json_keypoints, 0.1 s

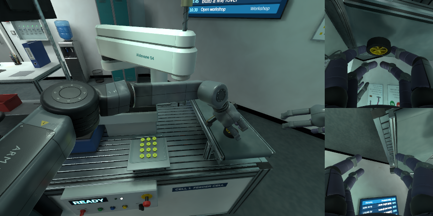R 509 -617 147, 59 -18 -79, 28 96 0, 87, tips 22 -54 176, 22 53 176, -22 53 176, -22 -53 176. L 572 -387 83, 9 -61 -79, 99 16 0, 57, tips 22 37 176, 22 -39 176, -22 -12 170, -22 12 170. Camera 138 -8 526, 81 -7 -57, -9 -100 0
{"right": {"points": [438.5, -596.5, 241.3, 494.1, -669.0, 146.7, 524.5, -566.0, 146.7], "thumb": [22.1, -53.8, 176.0], "index": [22.1, 52.8, 176.2], "middle": [-22.1, 53.1, 176.0], "ring": [-22.1, -53.5, 176.1]}, "left": {"points": [560.2, -313.7, 177.4, 609.7, -380.7, 82.8, 533.5, -392.9, 83.1], "thumb": [22.1, 37.4, 175.9], "index": [22.1, -39.0, 175.8], "middle": [-22.1, -12.5, 170.0], "ring": [-22.1, 12.5, 170.0]}}

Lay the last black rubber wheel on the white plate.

{"right": {"points": [438.4, -596.4, 241.3, 494.0, -668.9, 146.8, 524.5, -565.8, 146.7], "thumb": [22.1, -54.0, 176.0], "index": [22.1, 53.1, 176.2], "middle": [-22.1, 53.4, 176.0], "ring": [-22.1, -53.8, 176.1]}, "left": {"points": [561.6, -297.8, 179.6, 603.9, -365.7, 85.0, 542.6, -375.8, 85.2], "thumb": [22.1, 18.0, 171.1], "index": [22.1, -11.2, 169.0], "middle": [-22.1, -11.8, 169.4], "ring": [-22.1, 11.8, 169.4]}}
